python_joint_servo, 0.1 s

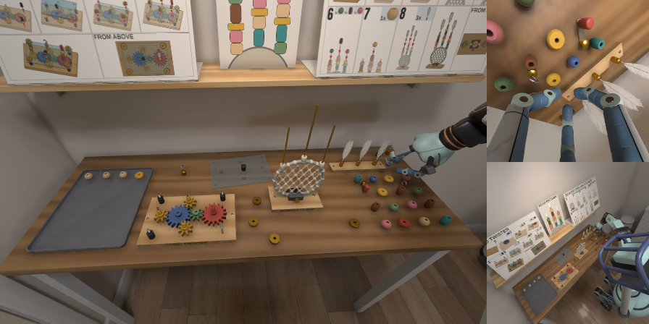R joints 40 27 73 38 64 -77, 565 -299 72, 40 21 -89, 83 34 45, 24, tips 0 -20 146, 17 10 146, -18 10 147. Torso joints 28. Base. Head -3 42. Camera 105 206 518, 74 -4 -67, -5 -100 0
arm.servo_j([0.698, 0.463, 1.272, 0.662, 1.108, -1.338])
arm.gripper.move(0.024)
arm.move_thumb(0.000, -0.020, 0.146)
arm.move_index(0.017, 0.010, 0.146)
arm.move_middle(-0.018, 0.010, 0.147)
torso.move(0.028)
base.move(0.000, 0.000, 0.000)
head.move(-0.051, 0.733)

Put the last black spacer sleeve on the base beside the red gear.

arm.servo_j([0.717, 0.595, 1.067, 0.673, 1.150, -1.309])
arm.move_index(0.018, 0.010, 0.146)
arm.move_middle(-0.017, 0.010, 0.146)
